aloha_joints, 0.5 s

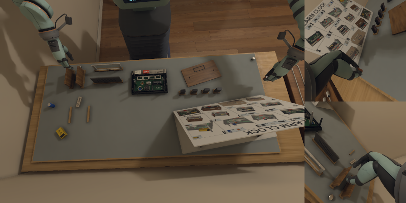R joints 111 113 -85 135 100 -68 67, 467 -319 137, 0 0 -100, 100 9 0, 18, tips 13 18 104, 13 61 105, 5 36 62. L joints 73 98 -66 70 151 -66 -33, 566 535 76, 0 0 -100, -86 52 0, 1, tips 13 -30 104, 14 -50 105, 6 -37 53. Torso joints 124. Base. Camera 813 46 682, -27 -3 -96, 5 100 -5
[1.276, 1.719, -1.146, 1.218, 2.639, -1.156, -0.579, 0.01, 0.013, -0.030, 0.104, 0.014, -0.050, 0.105, 0.006, -0.037, 0.053, 1.936, 1.973, -1.487, 2.352, 1.746, -1.194, 1.164, 0.23, 0.013, 0.018, 0.104, 0.013, 0.061, 0.105, 0.005, 0.036, 0.062, 0.124, 0.000, 0.000, 0.000]

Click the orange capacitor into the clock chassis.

[1.363, 1.781, -1.103, 1.474, 2.495, -1.148, -0.324, 0.00, 0.014, -0.041, 0.101, 0.015, -0.040, 0.102, 0.006, -0.037, 0.053, 1.936, 1.972, -1.487, 2.351, 1.746, -1.193, 1.163, 0.23, 0.013, 0.018, 0.104, 0.013, 0.062, 0.105, 0.005, 0.036, 0.062, 0.124, 0.000, 0.000, 0.000]
